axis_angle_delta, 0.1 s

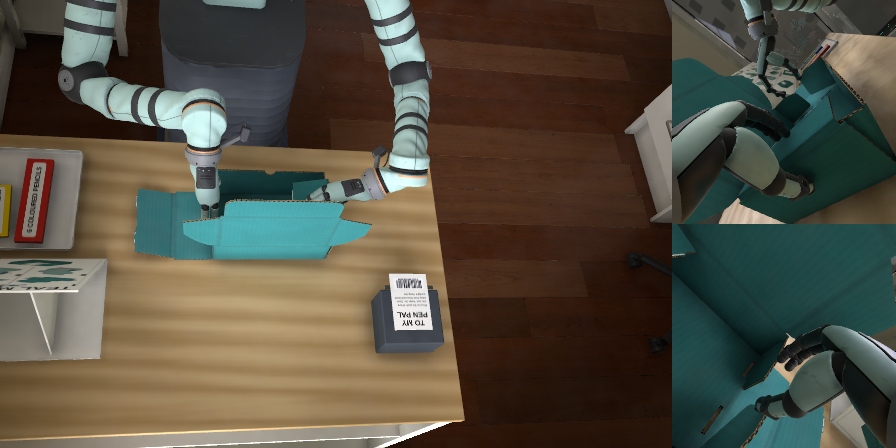R 523 -49 81, 3 0 -100, 100 0 3, 44, tips 13 11 105, 18 68 105, 3 67 105. L 513 170 69, 15 -38 -91, -20 89 -41, 55, tips 12 -6 104, 18 -70 105, 4 -77 106. Base. Camera 1066 -64 1221, -40 21 -89, 7 98 19

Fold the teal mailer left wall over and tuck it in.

right position: 0.0 0.0 -0.2; rotation: -0.21 0.97 0.13 0.4; gripper: 4.5; thumb: 0.0 0.0 0.0; index: -0.1 0.1 0.0; middle: 0.0 0.0 0.0
left position: 0.0 0.0 0.0; rotation: -0.07 0.99 -0.13 0.1; gripper: 5.4; thumb: 0.0 -0.2 0.0; index: 0.0 0.1 0.0; middle: 0.0 -0.1 0.0
base: 0.0 0.0 0.0
